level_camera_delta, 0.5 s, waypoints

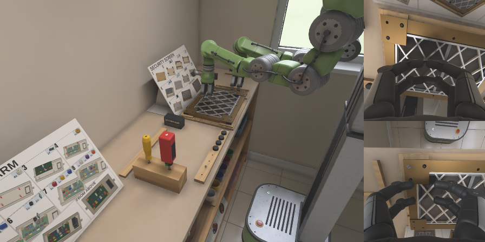R 308 609 1225, 0 100 -1, -40 -1 -92, 36, tips 18 -26 131, 18 26 131, -18 26 131, -18 -26 131. L 122 588 1098, 0 100 -1, 29 1 96, 3, tips 18 10 131, 18 -9 131, -18 -6 130, -18 6 130. Base. Camera 676, -2 56 83, 100 3 0

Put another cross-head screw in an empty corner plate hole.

R499494485502500500501t500500501i500500500m500500500r500500500 L499496484502500500497t500496497i500506497m500504498r500496498 B520463477
